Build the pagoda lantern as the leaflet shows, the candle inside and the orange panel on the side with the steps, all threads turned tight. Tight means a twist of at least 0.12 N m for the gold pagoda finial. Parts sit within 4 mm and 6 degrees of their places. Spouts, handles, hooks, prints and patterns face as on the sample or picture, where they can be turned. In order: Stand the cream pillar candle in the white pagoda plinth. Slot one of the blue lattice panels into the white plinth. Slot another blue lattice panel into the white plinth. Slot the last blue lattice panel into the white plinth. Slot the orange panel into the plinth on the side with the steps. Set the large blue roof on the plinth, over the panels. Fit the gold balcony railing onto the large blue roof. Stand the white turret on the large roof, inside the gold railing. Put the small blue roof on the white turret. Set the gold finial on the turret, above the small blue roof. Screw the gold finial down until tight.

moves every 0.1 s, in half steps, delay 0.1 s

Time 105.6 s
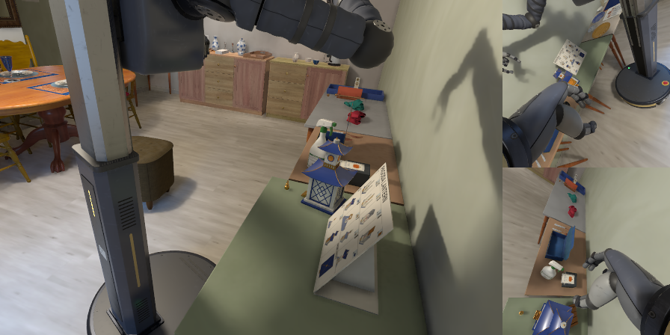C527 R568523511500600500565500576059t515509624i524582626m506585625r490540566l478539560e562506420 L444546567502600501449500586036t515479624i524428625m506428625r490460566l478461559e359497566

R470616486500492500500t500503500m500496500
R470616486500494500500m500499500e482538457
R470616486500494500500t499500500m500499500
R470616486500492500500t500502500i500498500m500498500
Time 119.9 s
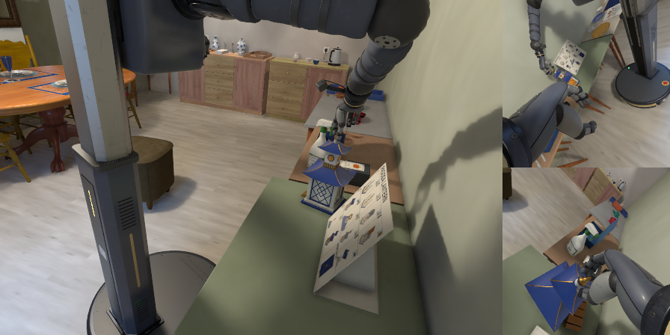C527 R575579478500600501512499599027t515526624i523568625m506568625r490540566l479539559e558493386 L444546567502600501449500586036t515479624i524428625m506428625r490460566l478461559e359497566

R498498501500446500500
R497500500500438500500
R498500501501422502500
R498500501501408502500e517518557
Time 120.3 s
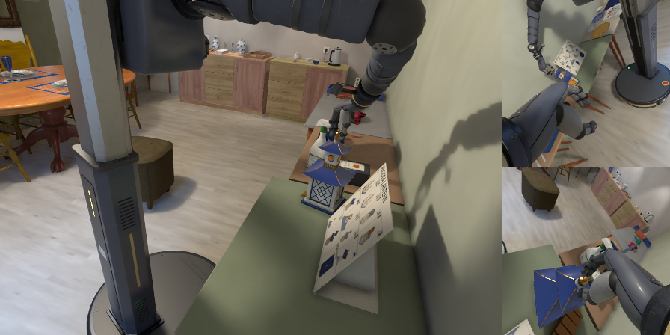C527 R574579478500600501470499596027t515526624i523568625m506568625r490540566l479539559e559495389 L444546567502600501449500586036t515479624i524428625m506428625r490460566l478461559e359496566

R501500502500398500500
R503498503500392497500
R501500502499390498500
R500500500499388498500e510510607
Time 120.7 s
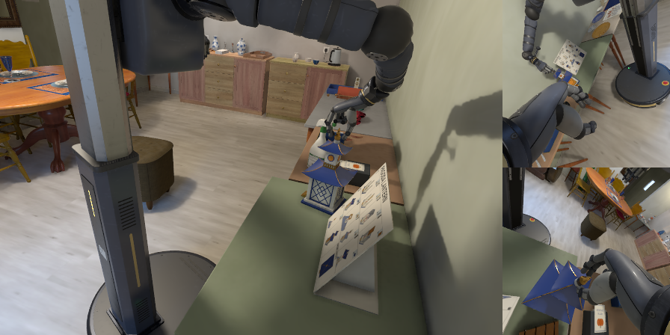C527 R575579479499600501413499549027t515526624i523568625m506568625r490540566l479539559e562500404 L444546567502600501449500586036t515479624i524428625m506428625r490460566l478461559e359497566

R500500500499388498500
R500500500499388498500e501498599
R499504498497388497500
R502502499497390497500
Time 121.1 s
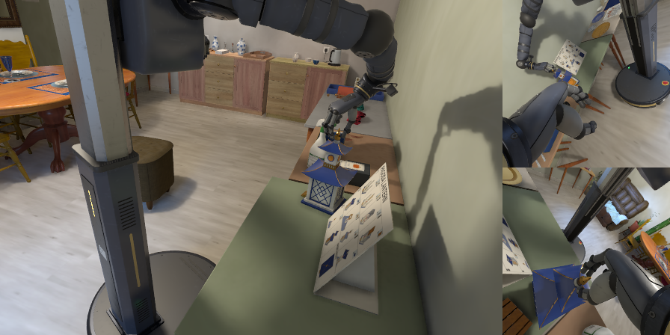C527 R574579479498600501405499470027t515526624i523568625m506568625r490540566l479539559e563502425 L444546567502600501449500586036t515479624i524428625m506428625r490460566l478461559e359496566

R502502499497404497500e495488546
R502500499500424497500
R502500499500454497500
hold
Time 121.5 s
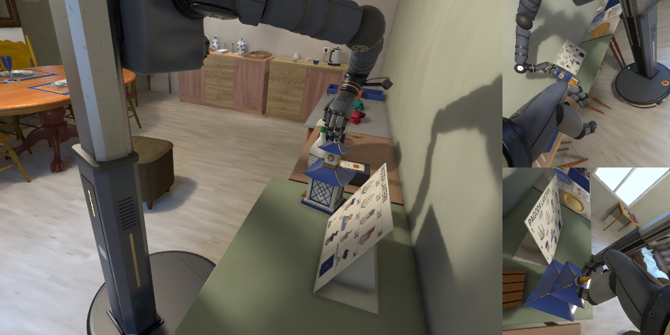C527 R574580479499600500441500419027t515526624i523568625m506568625r490540566l479539559e562500435 L444546567502600501449500586036t515479624i524428625m506428625r490460566l478461559e359497566

hold
hold
R499500498t500502500i500498500m500498500
Rt500510500i500490500m500490500
R499500498500502500500t500506499i500498499m500497499r500500499
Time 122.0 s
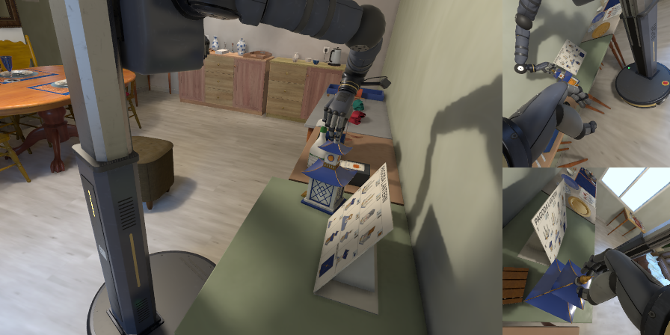C527 R574580479500600500444500417026t515526624i523567625m506568625r490540566l479539559e562499435 L444546567502600501449500586036t515479624i524428625m506428625r490460566l478461559e359497566

Rt500501500i500498500m500498500r500500499
R500500500500502500500t500502500i500498500m500499500
R500500500500504500500t501513497i499492499m500492498r500500498l500500499
R499500498500512500500t502523492i498487496m499488495r500500497l501500497
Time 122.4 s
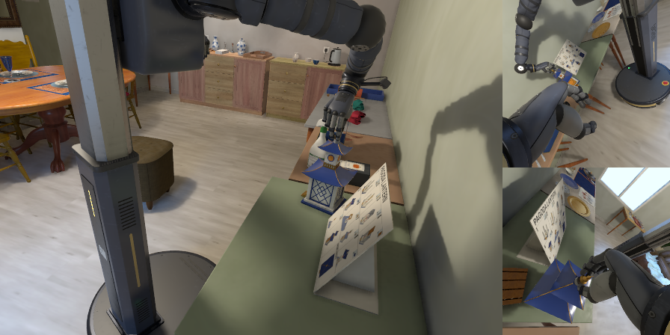C527 R574580479500600500443500418017t515531624i524563625m506563625r490540565l479539559e562499435 L444546567502600501449500586036t515479624i524428625m506428625r490460566l478461559e359497566

R499502498500522500500t503526489i498486494m499488494
R499504498500542500500t503522491i498488495m500492496r500500497l501501497
R500506500500560500500t503517494i498489496m500493497r500500497l501501497
R502504499500568500500t503518494e503506476
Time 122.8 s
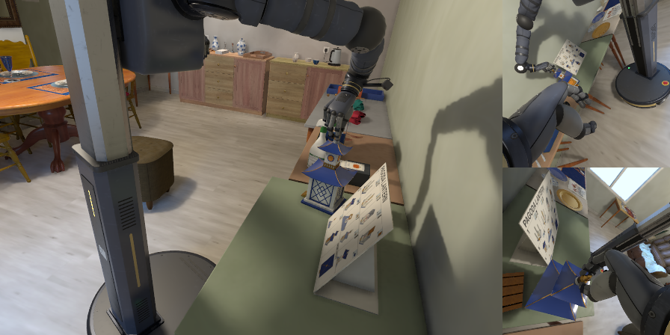C527 R574580479500600500429500430009t514535623i524561625m506558624r490540562l479539556e562501434 L444546567502600501449500586036t515479624i524428625m506428625r490460566l478461559e359497566

R502504499500572500500t504521492i498487496m500491497r500500497l500500498
R502504499501588502500t504524490i498485495m500490496l500500498
R500504497501606502500t504525490r500501497l500500498e504504418
R500504497501616502500l500501498
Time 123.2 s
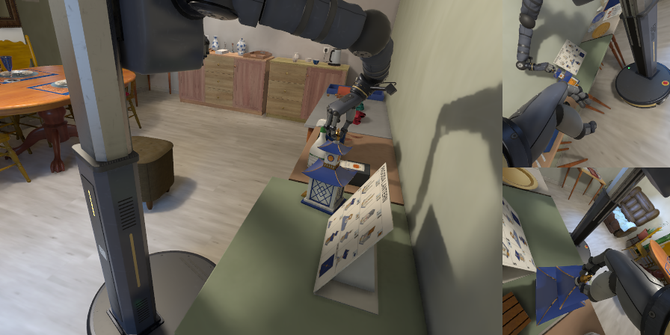C527 R574580479500600500402500478009t514535623i524561625m506558624r490540559l479540553e563502426 L444546567502600501449501586036t515479624i524428625m506428625r490460566l478461559e359496566

R499502496501618502500t505525490e496492393
R497502497501618502500
R496502498501616502500t507525490r499501499l500501499
R497502500503608500500e479476408
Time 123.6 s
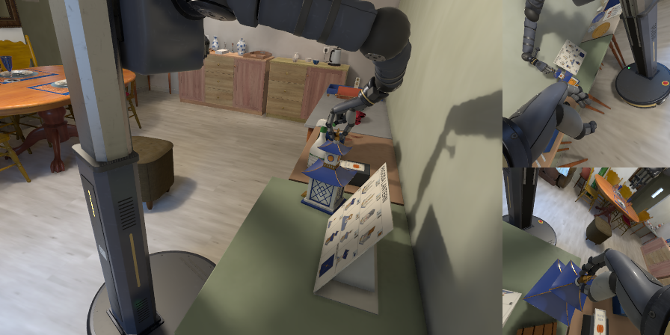C527 R574580478499600500413500550008t513535623i525560625m506557624r490541557l479541552e562500404 L444546567502600501449500586036t515479624i524428625m506428625r490460566l478461559e359497566

R497504500503598500500e484468435
R497504500500584500500t506525489i496485494r500502499
R497504500500568500500
R497504500500554500500
